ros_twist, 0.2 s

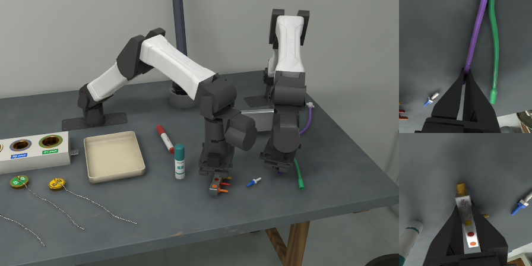R 410 2 835, -1 3 -100, 45 89 3, 20. L 433 162 834, 0 -1 -100, 57 82 -1, 7. Camera 1262 -276 1537, -81 21 -55, 25 97 1

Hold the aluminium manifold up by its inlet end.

right_twist: {linear: {x: 0.005, y: -0.020, z: 0.083}, angular: {x: -0.15, y: -0.33, z: 0.38}}
right_gripper: {position: 0.015}
left_twist: {linear: {x: -0.029, y: -0.014, z: 0.081}, angular: {x: -0.14, y: 0.10, z: -0.09}}
left_gripper: {position: 0.002}
